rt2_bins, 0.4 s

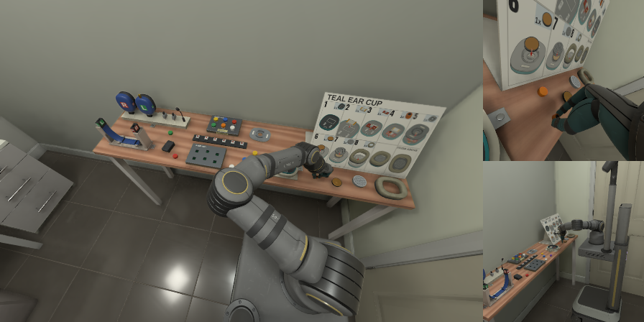R 434 -63 803, 0 0 -100, 25 -97 0, 1, tips 13 28 105, 14 47 106, 5 37 58. Base. Camera 9 173 1476, 54 10 -83, 19 -98 0

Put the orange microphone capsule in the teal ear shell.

0 136 189 145 128 127 114 254 128 128 128 128 128 128 128 128 127 128 128 128
